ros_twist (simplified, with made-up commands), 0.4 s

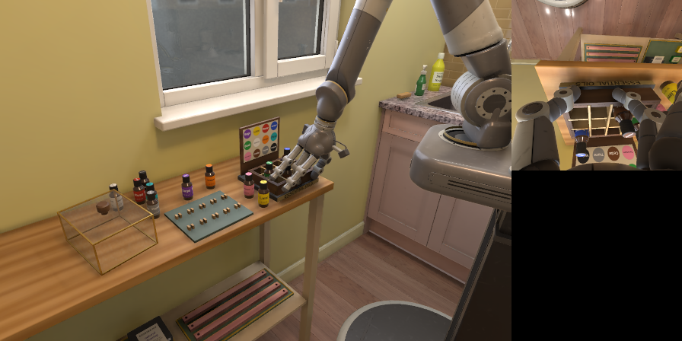R 460 71 49, 23 2 -97, 28 96 8, 53, tips 0 -40 176, 30 125 157, 0 37 178, -30 123 159. Base. Camera 63 930 543, 51 -73 -45, -83 -57 -1

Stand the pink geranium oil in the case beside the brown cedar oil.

twist: {linear: {x: -0.007, y: 0.000, z: 0.154}, angular: {x: 0.00, y: 0.00, z: 0.00}}
gripper: {position: 0.054}
thumb: {thumb_x: 0.000, thumb_y: 0.000, thumb_z: 0.000}
index: {index_x: 0.000, index_y: 0.000, index_z: 0.000}
middle: {middle_x: 0.000, middle_y: 0.000, middle_z: 0.000}
ring: {ring_x: 0.000, ring_y: 0.000, ring_z: 0.000}
cmd_vel: {linear: {x: 0.000, y: 0.000}, angular: {z: 0.000}}
